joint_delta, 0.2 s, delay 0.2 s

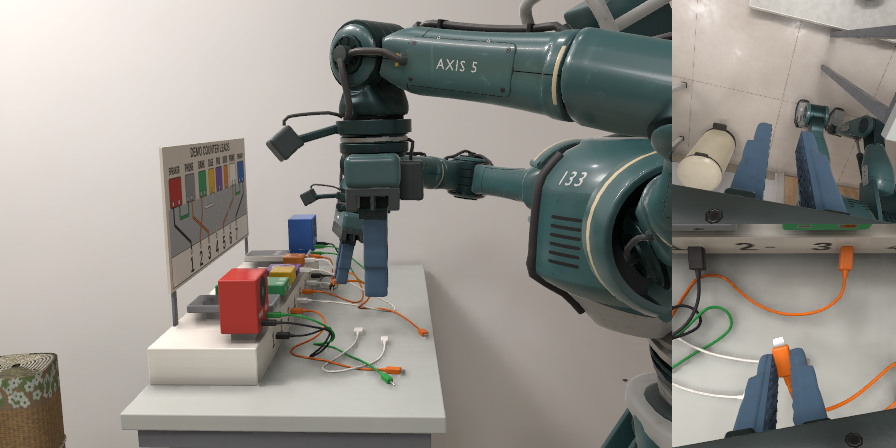R joints 91 64 -82 113 87 -89 35, 454 -278 112, 20 5 -98, 23 -97 0, 12. L joints -24 116 47 111 120 -99 39, 364 330 242, 0 0 -100, 0 -100 0, 22. Torso joints 368. Base. Camera 336 993 392, 10 -99 -14, -100 -9 -3

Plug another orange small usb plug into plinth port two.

R480381447353443548606488 L502502502497503497499500 T497
